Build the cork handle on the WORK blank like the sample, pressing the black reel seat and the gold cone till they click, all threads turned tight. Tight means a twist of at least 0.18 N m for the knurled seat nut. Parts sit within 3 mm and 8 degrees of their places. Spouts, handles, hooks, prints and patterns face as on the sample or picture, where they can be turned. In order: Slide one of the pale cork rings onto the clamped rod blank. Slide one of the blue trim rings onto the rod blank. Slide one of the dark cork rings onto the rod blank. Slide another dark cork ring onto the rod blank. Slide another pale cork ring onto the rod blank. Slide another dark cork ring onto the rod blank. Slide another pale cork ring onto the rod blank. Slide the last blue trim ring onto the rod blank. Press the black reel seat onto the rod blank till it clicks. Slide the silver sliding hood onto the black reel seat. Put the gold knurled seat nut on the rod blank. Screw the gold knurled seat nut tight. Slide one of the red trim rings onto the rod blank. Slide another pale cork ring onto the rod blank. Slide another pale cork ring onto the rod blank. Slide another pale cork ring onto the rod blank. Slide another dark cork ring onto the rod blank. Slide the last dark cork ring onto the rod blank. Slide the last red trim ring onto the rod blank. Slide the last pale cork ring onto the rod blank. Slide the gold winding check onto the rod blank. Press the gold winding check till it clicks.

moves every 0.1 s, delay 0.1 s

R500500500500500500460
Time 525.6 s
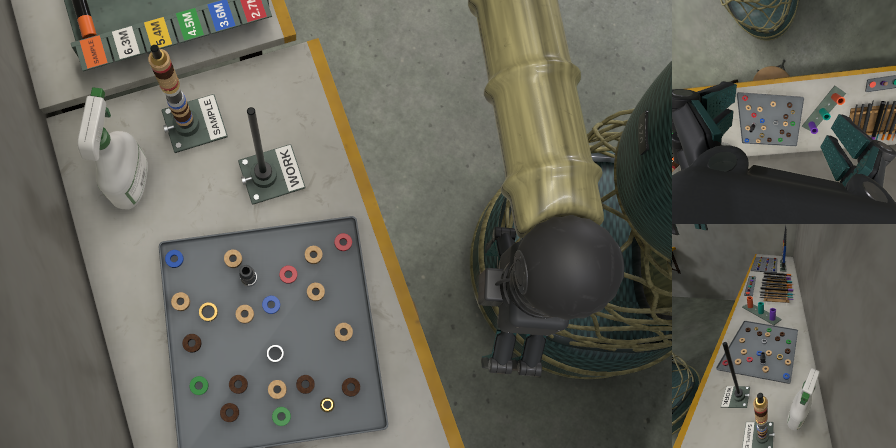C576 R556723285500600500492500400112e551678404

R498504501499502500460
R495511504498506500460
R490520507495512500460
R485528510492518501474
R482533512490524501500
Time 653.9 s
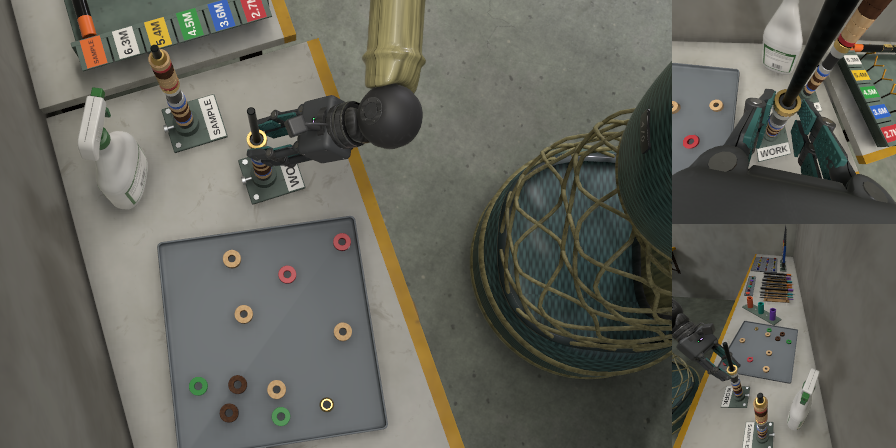C576 R484794357426567507510501599034e545733470

R485500499500499501500
R495500494
R508500493500499500500
R518500495500497500500
R524500496500496500500e503502506
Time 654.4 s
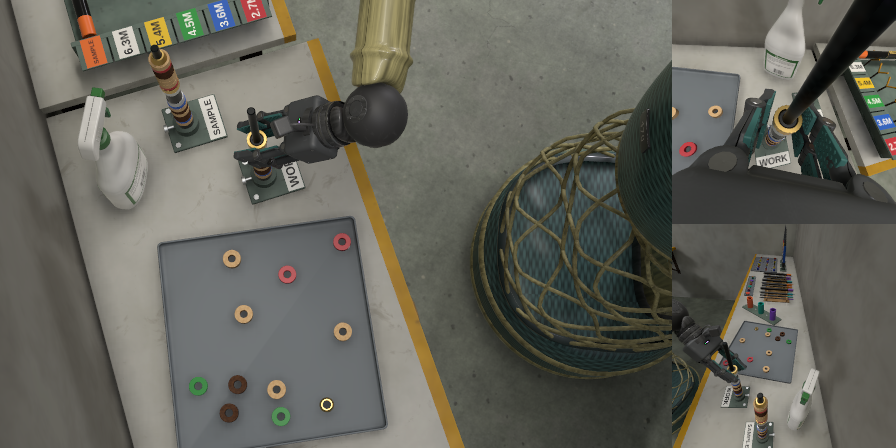C576 R481795357426567505508501600034e545733470

R523500498500497500500e503502505
R515499502e504501507
R505499506500499500500
R492500506500498500500
R482501504500497500500
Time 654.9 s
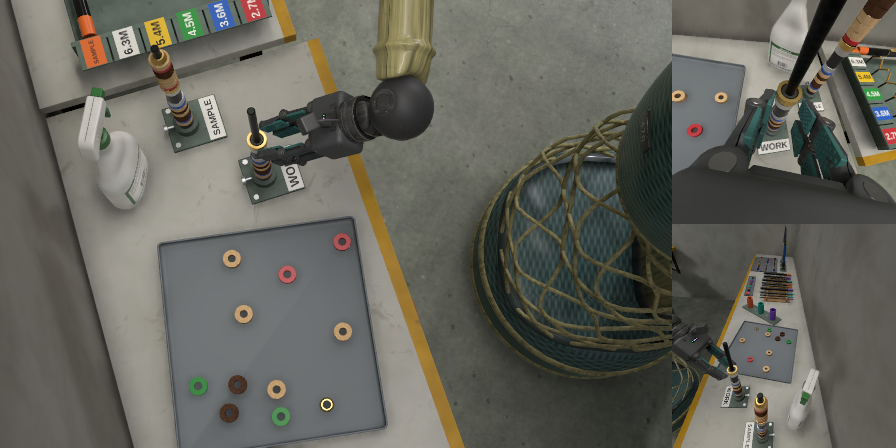C576 R488794358425566502503501600033e547734474

R476501503500497500500
R477501502500498500500
R486501498500499500500
R496500493
R509500493500499500500
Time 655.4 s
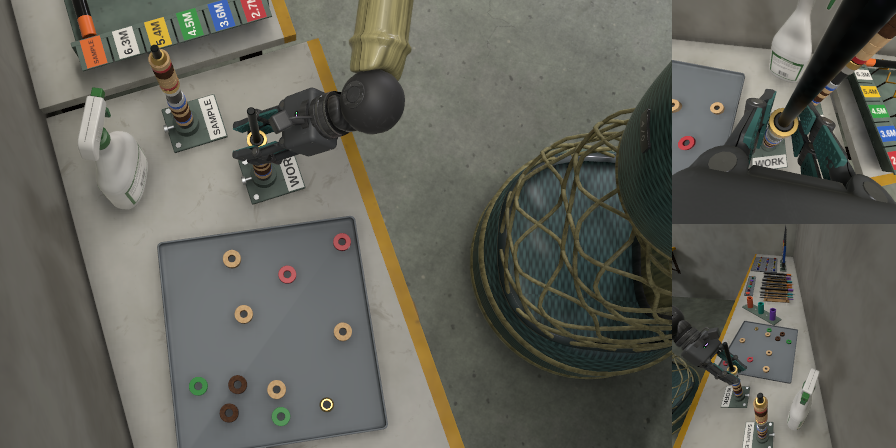C576 R479795357426567498499501600033e547734474

R519500497500497500500
R525500499500496500500
R523500499500497500500
R514500498500498500500
hold
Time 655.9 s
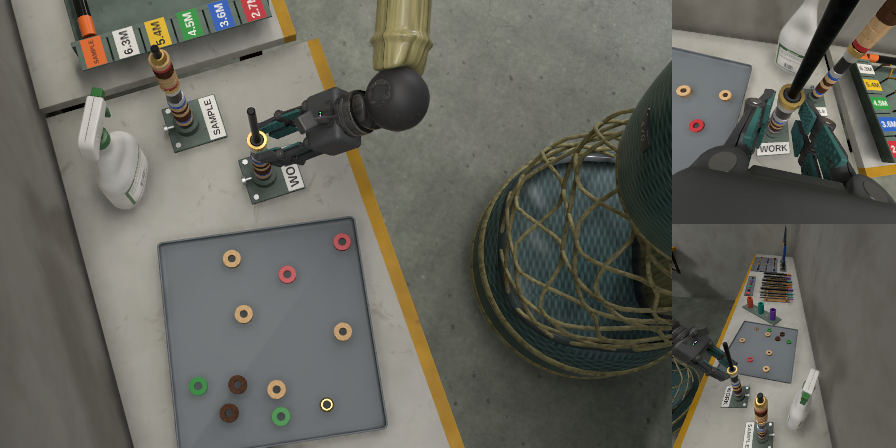C576 R488795357425567496495501600034e548733476

hold
hold
R500500502
R499501506
R491501506500498500500
R482501502500497500500
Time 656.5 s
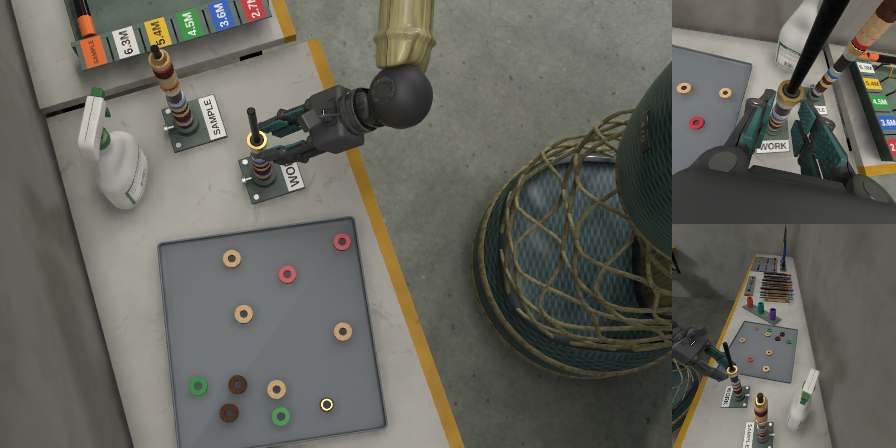C576 R489795358426567495494501600033e549733478

R476501501501497500500
R477501500501497500500e499505500
R484500496e497504497
R495501493
R508500494500499500500
